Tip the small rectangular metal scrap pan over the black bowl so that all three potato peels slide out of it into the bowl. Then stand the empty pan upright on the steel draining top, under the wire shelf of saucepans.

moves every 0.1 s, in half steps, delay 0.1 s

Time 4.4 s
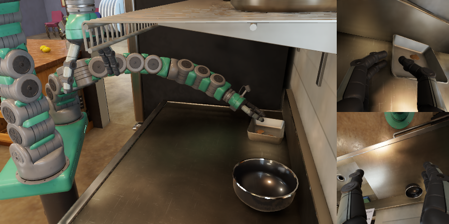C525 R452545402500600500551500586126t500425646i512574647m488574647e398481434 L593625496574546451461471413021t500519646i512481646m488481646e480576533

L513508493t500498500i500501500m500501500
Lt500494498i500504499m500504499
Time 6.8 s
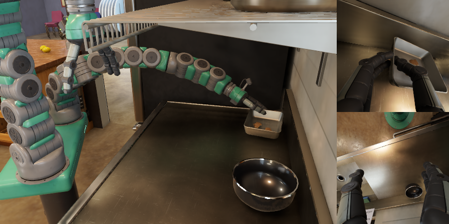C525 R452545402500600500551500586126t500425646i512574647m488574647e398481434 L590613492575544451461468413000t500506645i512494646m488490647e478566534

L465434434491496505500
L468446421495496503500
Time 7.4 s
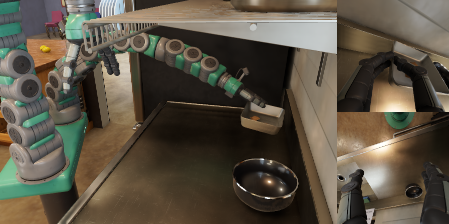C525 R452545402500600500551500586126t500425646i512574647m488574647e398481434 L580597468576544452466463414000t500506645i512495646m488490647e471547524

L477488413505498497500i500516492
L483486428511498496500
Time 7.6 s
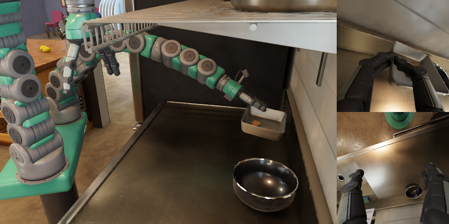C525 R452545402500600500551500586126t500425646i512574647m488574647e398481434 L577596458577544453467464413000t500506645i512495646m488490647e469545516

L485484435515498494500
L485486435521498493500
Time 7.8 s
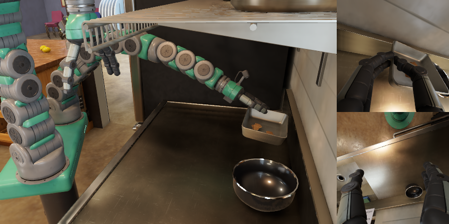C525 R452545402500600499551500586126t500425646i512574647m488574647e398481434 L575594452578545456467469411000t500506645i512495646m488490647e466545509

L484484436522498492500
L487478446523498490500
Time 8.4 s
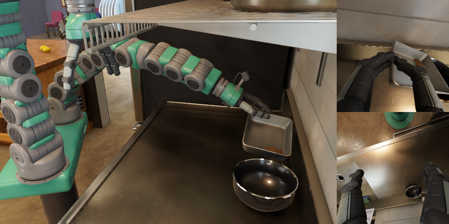C525 R452545402500600500551500586126t500425646i512574647m488574647e398481434 L571590434583547469467495406000t500506645i512495646m488490647e462551493

L496494486i500515493m500523488
L500500497500500500500
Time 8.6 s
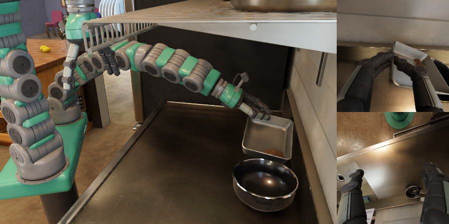C525 R452545402500600500551500586126t500425646i512574647m488574647e398481434 L570589431583547471468498405000t500506645i512495646m488490647e461553490

hold
L500500500
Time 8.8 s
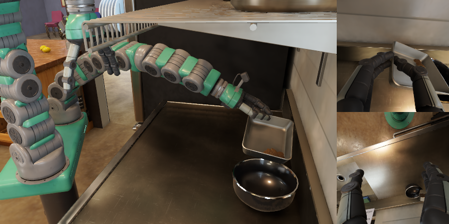C525 R452545402500600500551500586126t500425646i512574647m488574647e398481434 L570589431583547471468498405000t500506645i512495646m488490647e461553490

hold
L500500503
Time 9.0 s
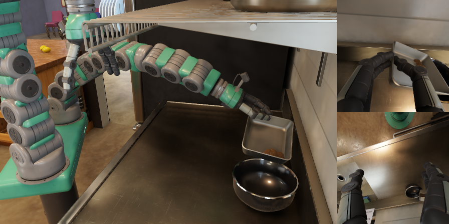C525 R452545402500600500551500586126t500425646i512574647m488574647e398481434 L570589431583547471468498405000t500506645i512495646m488490647e461553490

L497500513
L496500528497500500500
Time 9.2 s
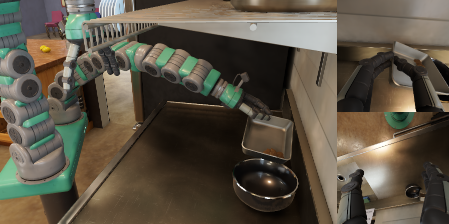C525 R452545402500600500551500586126t500425646i512574647m488574647e398481434 L570589431583547471468498405000t500506645i512495646m488490647e461553490

L494500543494498501500
L491504557489496501500
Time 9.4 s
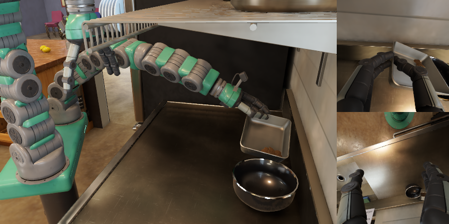C525 R452545402500600500551500586126t500425646i512574647m488574647e398481434 L569589435584546470468497405000t500506645i512495646m488490647e460551491

L490514564482496504500
L489520568478494505500
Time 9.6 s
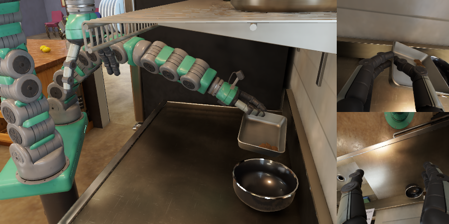C525 R452545402500600500551500586126t500425646i512574647m488574647e398481434 L568590441584545469469493405000t500506645i512495646m488490647e458547494

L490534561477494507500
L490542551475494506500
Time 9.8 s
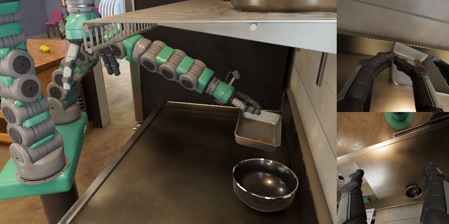C525 R452545402500600500551500586126t500425646i512574647m488574647e398481434 L567593448584544468472484405000t500506645i512495646m488490647e456543497

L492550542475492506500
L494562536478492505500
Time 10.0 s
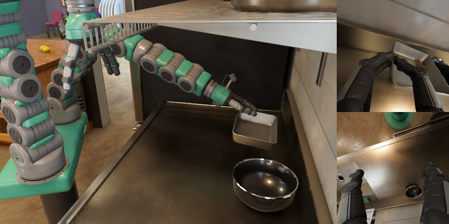C525 R452545402500600500551500586126t500425646i512574647m488574647e398481434 L566598454584543465474475407000t500506645i512495646m488490647e455543500

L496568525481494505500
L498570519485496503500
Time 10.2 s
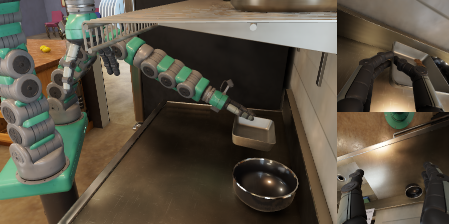C525 R452545402500600500551500586126t500425646i512574647m488574647e398481434 L566605457584542465477468408000t500506645i512495646m488490647e455545502

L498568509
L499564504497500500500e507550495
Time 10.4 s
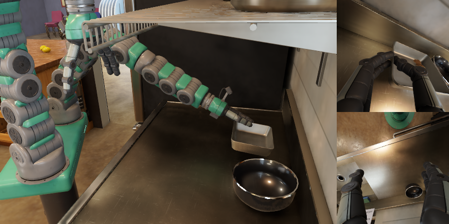C525 R452545402500600500551500586126t500425646i512574647m488574647e398481434 L566612459584541464479463409000t500506645i512495646m488490647e456549502

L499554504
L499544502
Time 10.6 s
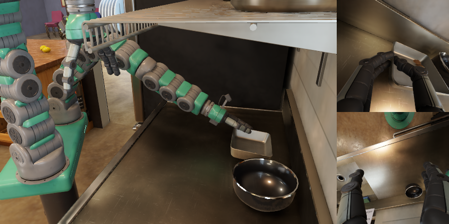C525 R452545402500600500551500586126t500425646i512574647m488574647e398481434 L566619459584541464479463410000t500506645i512495646m488490647e457555501

L498530499
L500518500t500483491i500510495m500517492
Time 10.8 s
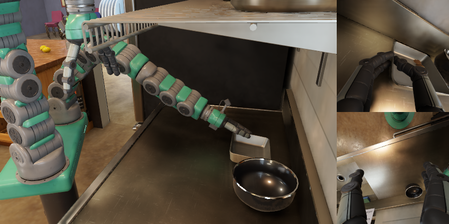C525 R452545402500600500551500586126t500425646i512574647m488574647e398481434 L565623459584541464479463410000t500506645i512495646m488490647e457559501

L502508501t500495498i500503499m500505498
L501504498t500501500i500499500m500499500
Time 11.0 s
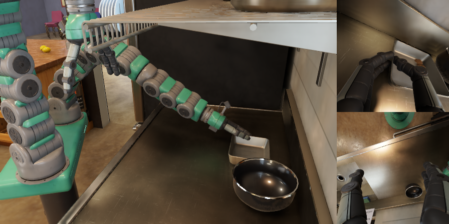C525 R452545402500600500551500586126t500425646i512574647m488574647e398481434 L565624459584540464479463410000t500506645i512495646m488490647e457560501

Lt500501500i500499500
Lt500502500i500498500m500499500
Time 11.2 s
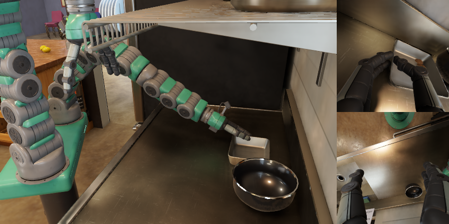C525 R452545402500600500551500586126t500425646i512574647m488574647e398481434 L566624459584540463479463410000t500508645i512493646m488488648e458560501

Lt500502499i500498500m500498499
Lt500507499i500493500m500495499
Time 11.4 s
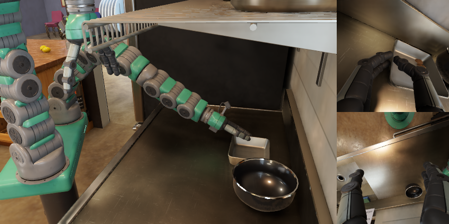C525 R452545402500600500551500586126t500425646i512574647m488574647e398481434 L566625459584540463479463410003t500510645i512492646m488487648e458560501

Lt500508500i500492500m500494499
Lm500497500
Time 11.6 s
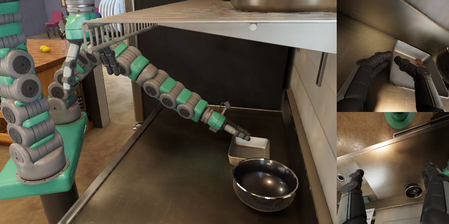C525 R452545402500600500551500586126t500425646i512574647m488574647e398481434 L566625459584540463479463410012t500514645i512487646m488484647e458560501

hold
Lm500501500
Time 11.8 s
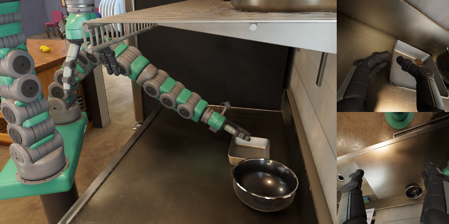C525 R452545402500600500551500586126t500425646i512574647m488574647e398481434 L566625459584540463479463410016t500517645i512485646m488483647e458560501

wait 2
L501504498507506498500
L504510498512510497500t500498500i500501500m500502500
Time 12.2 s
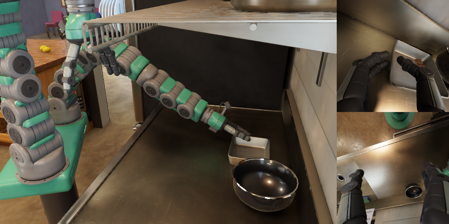C525 R452545402500600500551500586126t500425646i512574647m488574647e398481434 L566625459584541463478463410017t500517645i512484646m488483647e458561501

L505510497512512497500t500497499i500502500m500503499
L504508495510510497500t500498500i500501500m500502500
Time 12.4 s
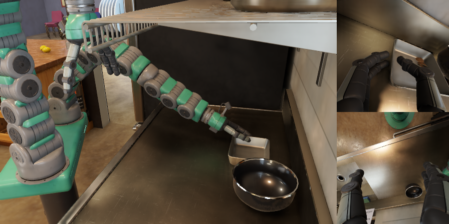C525 R452545402500600500551500586126t500425646i512574647m488574647e398481434 L566625459583541462475467409016t500517645i512484646m488484647e459561502

L502508497507506498500t500498500i500501500m500502500
Lt500493497i500505498m500506498
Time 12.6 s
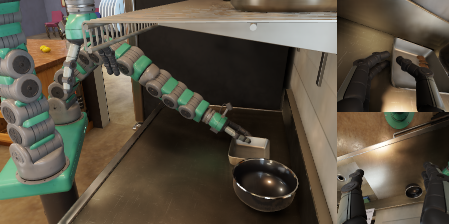C525 R452545402500600500551500586126t500425646i512574647m488574647e398481434 L566626458582542460471471409013t500515645i512485646m488485646e460561503

L501502498t500499500i500500501m500501500
L500500497t500496499i500504499m500504499
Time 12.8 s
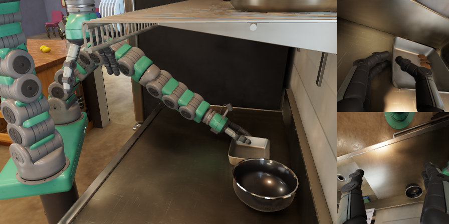C525 R452545402500600500551500586126t500425646i512574647m488574647e398481434 L567627458582542460470472409009t500513644i512486646m488487646e461562503

Lt500502502i500500501m500500501
Lt500498502i500504501m500503501
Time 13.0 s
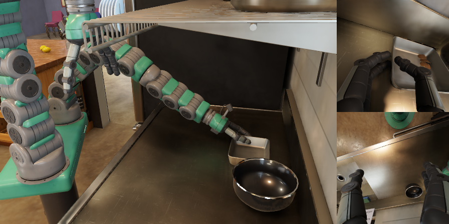C525 R452545402500600500551500586126t500425646i512574647m488574647e398481434 L567627458582542460470472409006t500511644i512488646m488489646e461562503

Li500503501m500498501
Lt500496500i500505500
